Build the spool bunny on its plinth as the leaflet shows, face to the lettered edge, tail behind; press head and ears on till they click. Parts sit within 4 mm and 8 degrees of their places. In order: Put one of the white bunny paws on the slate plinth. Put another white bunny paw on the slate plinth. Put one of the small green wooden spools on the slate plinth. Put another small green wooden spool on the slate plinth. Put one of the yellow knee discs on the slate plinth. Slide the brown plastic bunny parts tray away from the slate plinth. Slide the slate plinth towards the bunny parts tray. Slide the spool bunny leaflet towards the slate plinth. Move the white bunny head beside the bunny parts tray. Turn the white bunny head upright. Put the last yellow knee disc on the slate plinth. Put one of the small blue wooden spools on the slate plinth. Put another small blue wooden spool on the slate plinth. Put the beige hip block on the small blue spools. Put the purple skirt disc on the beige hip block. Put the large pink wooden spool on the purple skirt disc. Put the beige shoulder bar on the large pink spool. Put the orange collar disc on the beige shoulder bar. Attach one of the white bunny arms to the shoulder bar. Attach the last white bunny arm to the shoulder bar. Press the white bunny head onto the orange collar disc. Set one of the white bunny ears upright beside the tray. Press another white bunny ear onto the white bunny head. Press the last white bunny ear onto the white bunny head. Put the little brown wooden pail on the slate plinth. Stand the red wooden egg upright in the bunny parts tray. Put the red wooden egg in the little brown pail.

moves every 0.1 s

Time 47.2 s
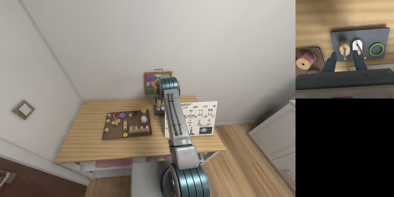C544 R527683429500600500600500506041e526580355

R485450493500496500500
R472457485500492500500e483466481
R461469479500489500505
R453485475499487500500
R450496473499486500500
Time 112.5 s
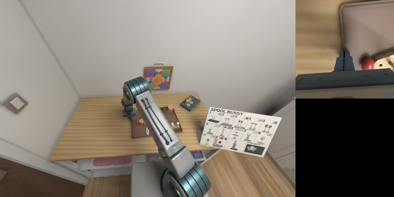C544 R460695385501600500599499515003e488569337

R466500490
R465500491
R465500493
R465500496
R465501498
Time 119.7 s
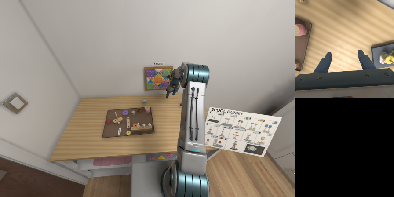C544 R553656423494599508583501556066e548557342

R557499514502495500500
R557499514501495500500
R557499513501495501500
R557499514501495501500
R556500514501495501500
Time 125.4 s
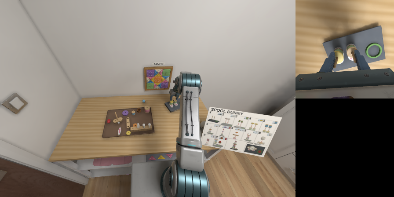C544 R561676432499599514598499519049e548572351

R471497499500508500500
R473497499500507500500
R473497499500506500500
R473497499500504500504
R475497499501503500500
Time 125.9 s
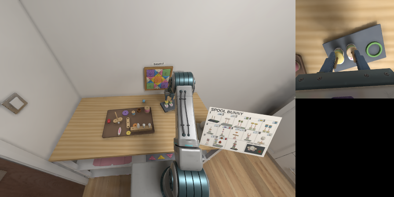C544 R550676431499599513600500509048e540570351

R476497499501503500500
R476497498
R476497498500501500504
R475498497499501500504
R477499497500501500504
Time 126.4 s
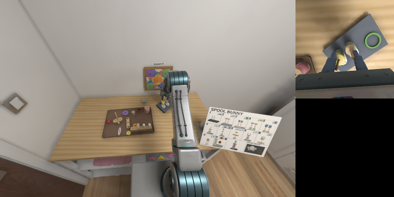C544 R541675431500599514600499505039e533569351

R477500497500501500504
R479501497500500501504
R483501498499499501504
R488501499500499501504
R492501499500499501504
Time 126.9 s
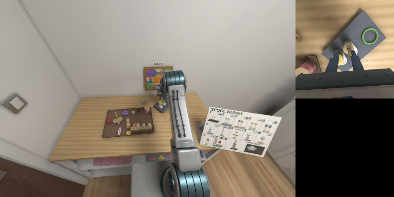C544 R535675431501599514600499505030e529568350

R495501499500500501504
R495501499499499501504
R495501499499499501504
R494501499500499501504
R494501499500500501504
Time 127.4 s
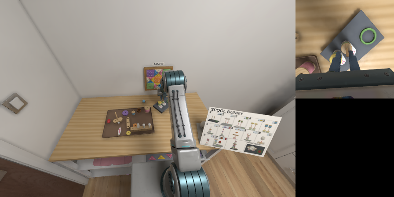C544 R535675431501599515600499504016e529568350

R494501499500499501504
R494501500499499501504
R494501500499499501504
R493501500500499502504
R500500500500500500504
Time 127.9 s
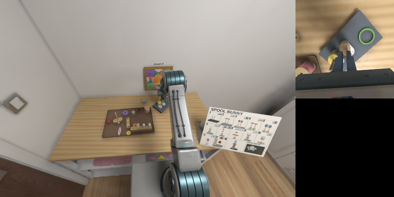C544 R535675431500599514600499505006e529568350

R499500500500500500504
R499500500499500499504
R498500500500500500500
R499500500
R499500500500500501512
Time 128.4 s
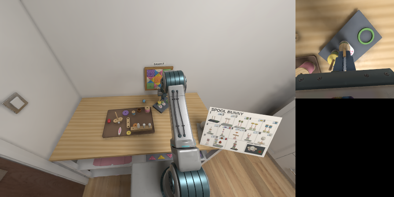C544 R536675431502599514600498504006e529568350

hold
R500500500
hold
hold
hold
hold
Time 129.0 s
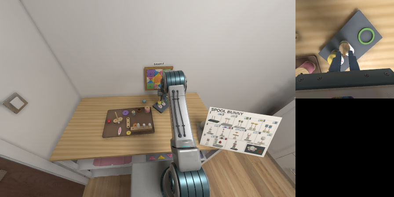C544 R536675431501599514600499504018e530568350

R500491500
R499481500
R498469500
R500466500
R504466503499506500500
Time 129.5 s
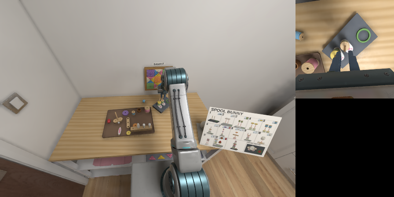C544 R536665431501599514600499504018e530563347

R510473505498512500500
R512486507497516500500
R514499507497518500500
R514507507497519501500
R514508507498519501500
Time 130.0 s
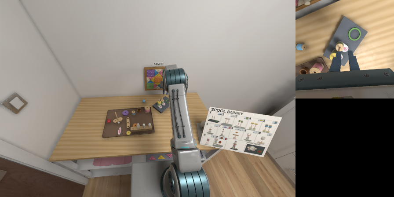C544 R541659433503600509597499478018e530566349

R514510507498519501500
R514512507498519501500
R514514507498519502500
R514515507498519502540
R514520507498519502540
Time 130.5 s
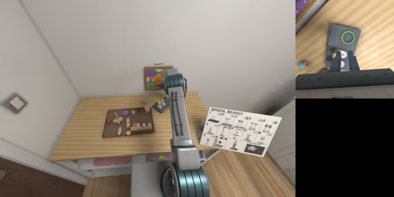C544 R548665437502600504585500447029e532576354

R513525507498519502539
R512532506498517502500
R510536505499513502500
R505533503499508501500
R502524501
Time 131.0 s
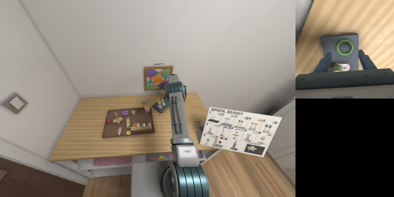C544 R553680440500600500568501427068e537591359

R501513500
R501507500
R500503500
hold
hold
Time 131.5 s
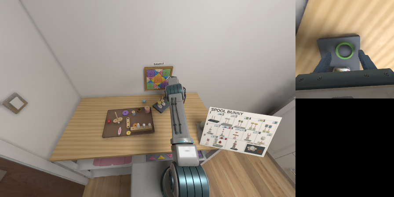C544 R554684440500600500568500427068e537594360

hold
hold
R500506500
R500513500
R501516500
R501513500
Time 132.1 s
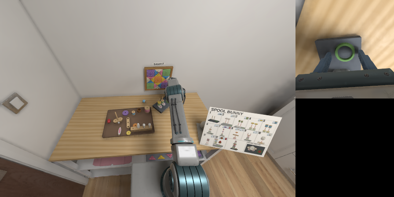C544 R554688440500600500568500427068e537596360

R500507500
hold
hold
R500500499500500500460
R500500500500500500460
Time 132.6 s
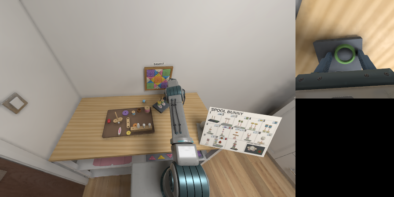C544 R554690440500600500568501427066e537598361

R500500500500500500460
R500500500500500500490
R500500500500500500490
R500500500500500500490
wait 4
R500500499500501500500
R501500499500502500500
R501500497500504500500
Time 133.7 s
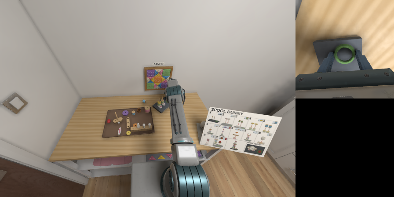C544 R554690440500600501568501426055e537597361

R502500495500506500500
R503501493500508500500
R504501491499509500500
R504502489498510500500
R505503488499511500500
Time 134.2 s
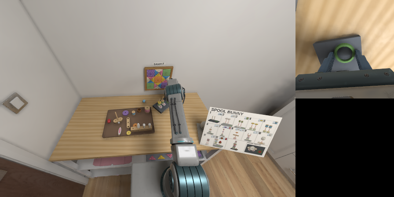C544 R554689438500600502558502419054e537594360

R506503485498512500500
R507503484498513499490
R506504485498513499500
R505504484497514499500
R504505483497514500500
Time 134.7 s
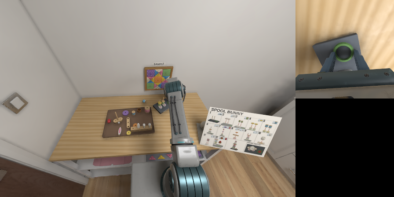C544 R556688434500600503542503409046e535588359

R503506486498513500460
R500500501500499500460
R498497510501494500485
hold
R499497501
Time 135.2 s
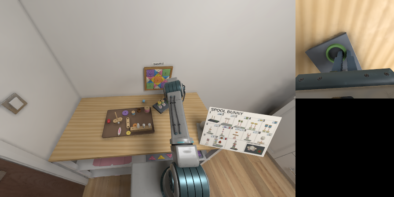C544 R556689432500600501535501406010e534588358

hold
R498497501500498500508
hold
hold
R501500499
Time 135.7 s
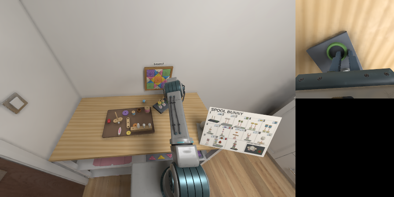C544 R556688433500600501536501407018e534588359

R502501500
R502502500500499500500
R501503499499499500500
R502503496
R503502492499502500500
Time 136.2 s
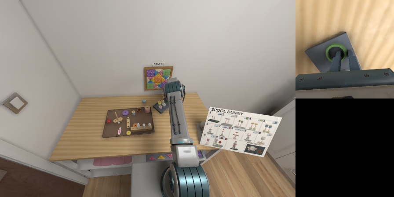C544 R556689432500600500537500407018e535588359

R504500488500503500500
R505500486500504500500
R505500483499505500500
R505500482498506499500
R505500482498506499500
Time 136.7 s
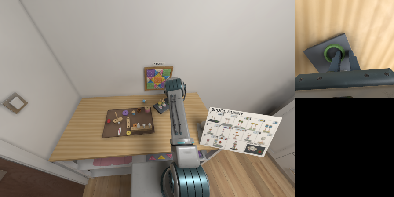C544 R558689427500600502530502405020e534583357

R505500482498506500500
R505501481498506500500
R504501481498506500500
R503501481499505500500
R503500482498505500500
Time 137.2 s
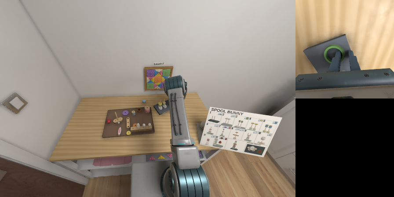C544 R560689421500600502521502402020e534578355

R503500482498506500500
R503500482498506500500
R503501482498506500500
R503501483498505500500
R502501487
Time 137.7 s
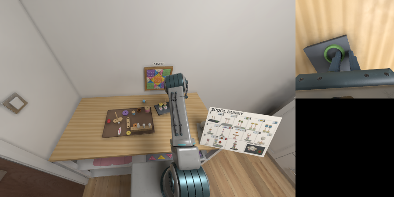C544 R561689414500600502511502401020e533574353

hold
hold
hold
R499499499
R497496503
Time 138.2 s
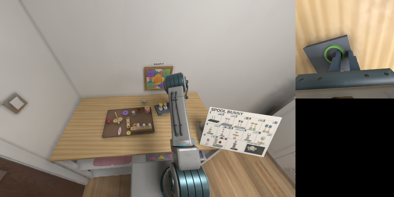C544 R561689413500600501510501400018e533573353

R497489503499501500500
R497483501
R491481495500499500500
R480483488500498500500
R467491480500497500500
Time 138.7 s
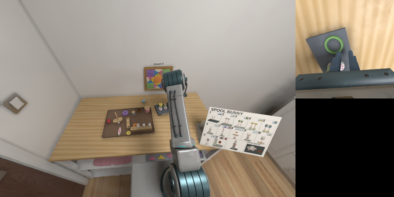C544 R555681411500600501511500401018e530568350

R459498474500496500482
R455504471499496500500
R456504472500496500500
R460505474500496500500
R465507477500496500500
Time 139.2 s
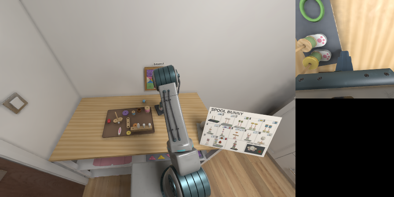C544 R536683399500600501517501401000e518559343

R477511485
R489514493
R498511498
R499508499
R499511499
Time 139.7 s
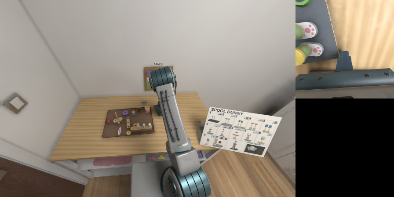C544 R529688395500600501519500402000e515560343

R499516500
R499515504
R498509507
R497504509
R497502509500501500500
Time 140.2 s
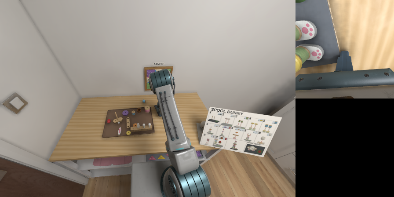C544 R529694397500600500519500402000e514565346

R496500511500502500500
R495500513501503500500
R495500514501503500500
R496500514501503500500
R496500514501503500500
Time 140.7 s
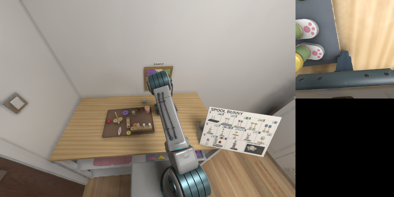C544 R526694401500600499515499401000e513568348

R495501514501503499500
R495501514501503500500
R495501515501503500500
R497501511501503500500
R498501509
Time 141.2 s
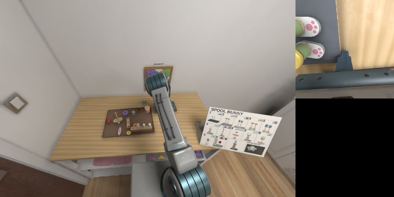C544 R524694406500600500510500400000e511571349

R500500503501501500500
R501500499
R502501496
R501500496500500500500
hold
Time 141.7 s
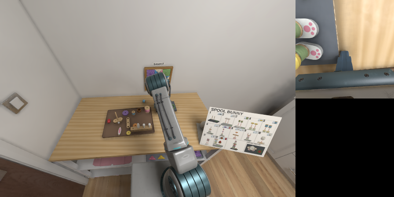C544 R524694405500600500509500400000e511571348

R500500499
hold
hold
hold
R500494500
R500488500
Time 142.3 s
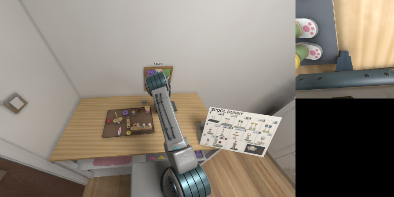C544 R525693405500600500509500400000e511570348

R500481500
R500480501500500499500
R497480508500500494500
R494484516501500489500
R491492523501500484500
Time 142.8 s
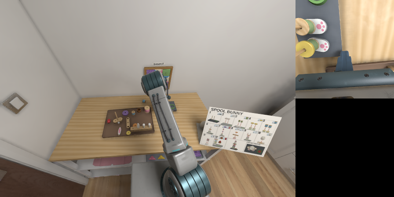C544 R523684408507600501509500400000e505567344

R491500526501500481500
R490503526501500481500
R490503523502500482500
R493502517502500486500
R496502511501500491500
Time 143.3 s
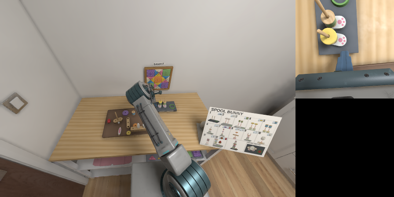C544 R519685419536593502509499400000e488584344

R498501507501500495500
R499500504501499497500
hold
hold
hold
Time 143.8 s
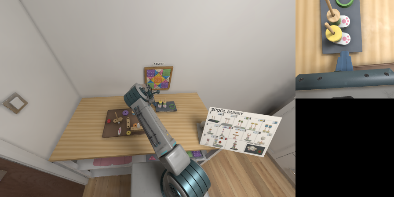C544 R518685421541591504509500400000e486587344

hold
hold
R502505500500501500500
R504510499500502500500
R505512499
R505509499500501500500
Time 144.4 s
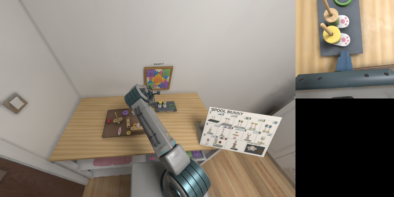C544 R519687421541591503507500400000e486589344

R505505500
R505503500
R504501500
R504500500
R504500500
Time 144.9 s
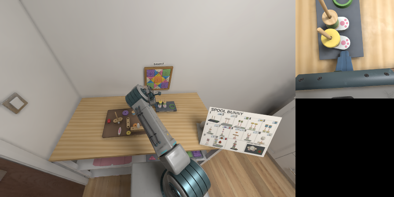C544 R521689421541591503507500400000e487590345

R505500500
R504500500
R504500500
hold
R501500500
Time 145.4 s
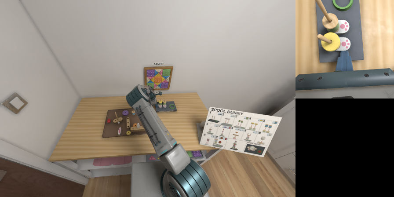C544 R523689421541591503507500400000e488590346

hold
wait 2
R501500500
R502500500
hold
hold
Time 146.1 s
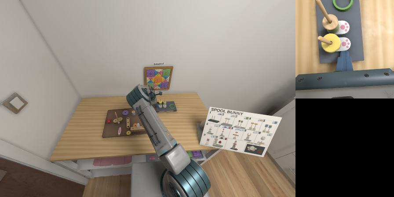C544 R524689421541591503507500400000e488590346

hold
R496498500
R493496500
R490494499
R491493499
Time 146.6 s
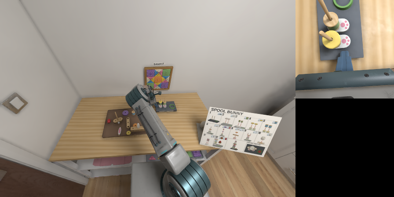C544 R521688421541591503507500400000e487589345

R494488500
R497480501
R499471500
R501463499
R505455498499501501500
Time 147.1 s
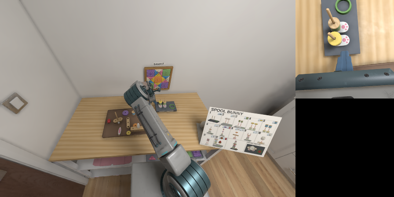C544 R520677421541591503507500400000e487582342

R513451494498502501500
R527456488497503502500
R538465483496504503534
R546475479494505504500
R548480478494505505500
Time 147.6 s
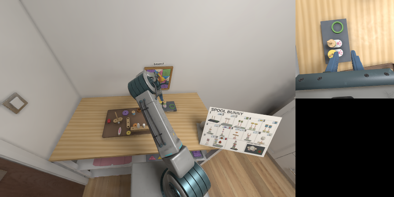C544 R534657414537593496502495400034e495567339

R549482477494505505500
R550482476494505504500
R550482476494505504500e527486501
R549482477494505505500
R549482477495505505500
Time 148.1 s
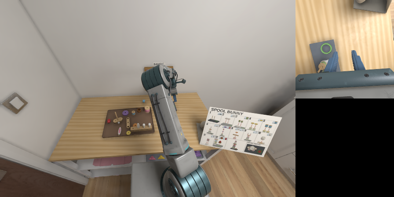C544 R556649404529594485495486401034e510557339

R550482477495505505500
R550482477494505505500
R550482477494505505500
R550482477494504504500
R549482477495504505500
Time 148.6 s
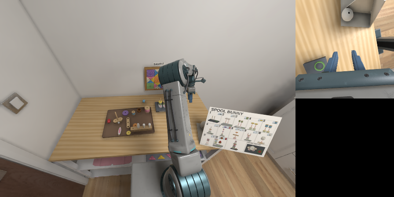C544 R581640392519595474489476404034e526553340

R549482477495504505500
R549482478495504505500
R549482478494504505500
R549483477494504505500
R550483477495504505500
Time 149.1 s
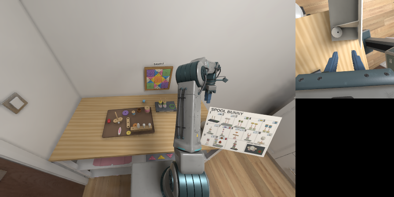C544 R606631381509593464485466407034e544554341

R550482477495504505500
R549482477495504506500
R549482478495503506500
R550482478495503506500
R549484478495503505500
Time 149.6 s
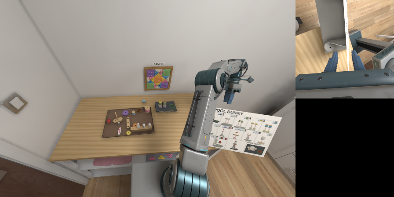C544 R633621369497589455483456412034e567562340

R544494479496503505500
R537505482496502504500
R523514489
R510517496499501501500
R501513499
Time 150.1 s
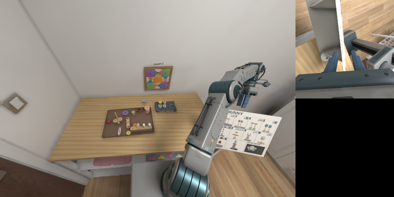C544 R648622361490587451483450415034e583573338

R500508499
R501504500
hold
hold
hold
R499507497
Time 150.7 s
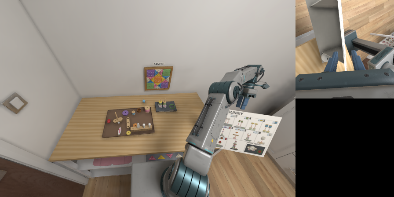C544 R649625361490587451483450415034e584574339

R499514495
R498519491
R498519490
R497519489e490497505
R497519489
